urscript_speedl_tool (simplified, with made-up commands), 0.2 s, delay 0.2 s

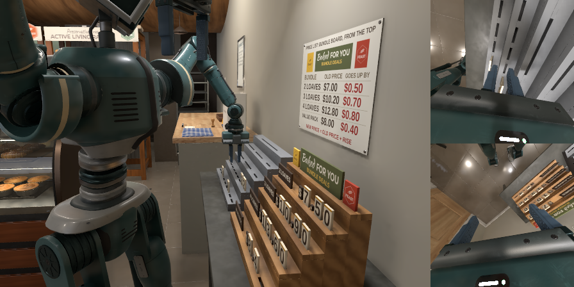R -52 -55 532, 0 100 0, 42 0 91, 110. L 85 327 1159, 0 100 0, 100 0 9, 22. Base. Camera 1288, 0 22 98, 100 0 0

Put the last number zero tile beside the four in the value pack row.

right: speedl(in_tool([0.000, 0.000, 0.000, 0.00, 0.00, 0.00]), a=5)
right: rq_move(0)
left: speedl(in_tool([0.238, 0.015, -0.001, -0.01, -0.01, -0.02]), a=5)
left: rq_move(204)
set_base([0.000, 0.000, 0.00])
